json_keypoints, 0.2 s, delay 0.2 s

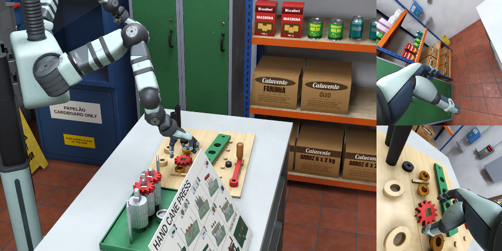R 452 -380 53, 0 1 -100, 100 4 0, 69, tips 12 -2 104, 20 80 105, 5 80 105, -8 34 55. L 489 276 246, 0 0 -100, -100 0 0, 81, tips 13 10 103, 18 -89 104, 3 -89 105, -11 -90 102. Base. Camera -88 -1901 1013, 31 83 -47, 93 -36 -3
{"right": {"points": [451.7, -381.2, 172.9, 407.6, -382.1, 52.7, 496.7, -378.9, 53.0], "thumb": [12.1, -1.5, 104.1], "index": [19.9, 80.1, 105.0], "middle": [5.2, 80.4, 104.7], "ring": [-8.1, 33.7, 55.2]}, "left": {"points": [489.6, 276.2, 366.2, 439.1, 276.1, 246.3, 539.7, 276.1, 246.1], "thumb": [12.6, 10.3, 103.3], "index": [17.7, -89.0, 104.3], "middle": [3.4, -89.5, 105.3], "ring": [-10.6, -90.1, 102.1]}, "base": [0.0, 0.0, 0.000]}

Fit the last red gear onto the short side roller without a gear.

{"right": {"points": [452.0, -383.4, 172.6, 407.9, -384.2, 52.4, 497.0, -381.2, 52.8], "thumb": [12.2, -1.8, 104.1], "index": [19.9, 79.5, 105.0], "middle": [5.2, 80.6, 104.7], "ring": [-8.1, 33.8, 55.1]}, "left": {"points": [489.8, 276.0, 366.1, 439.3, 276.1, 246.2, 539.9, 276.0, 246.1]}, "base": [-0.1, -0.2, 0.000]}
